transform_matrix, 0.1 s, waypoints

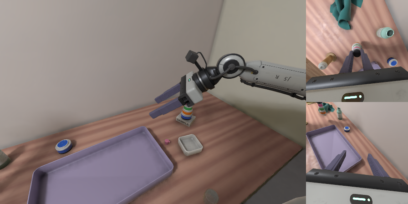R 487 -215 203, 47 60 -65, 79 -61 0, 82. L 496 395 166, 0 1 -100, 90 -44 0, 27. Base. Camera 150 -38 483, 74 -36 -56, -43 -90 0
right matrix: 0.397 0.789 0.469 0.487 0.509 -0.614 0.603 -0.215 0.764 0.000 -0.646 0.203; gripper: 0.082
left matrix: 0.438 0.899 -0.002 0.496 0.899 -0.438 0.006 0.395 0.004 -0.005 -1.000 0.166; gripper: 0.027
base: 0.000 0.000 0.000

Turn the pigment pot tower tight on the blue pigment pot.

right matrix: 0.398 0.789 0.468 0.488 0.510 -0.614 0.602 -0.213 0.763 -0.001 -0.646 0.201
left matrix: -0.229 0.973 0.000 0.515 0.973 0.229 -0.001 0.351 0.000 0.000 -1.000 0.169; gripper: 0.001
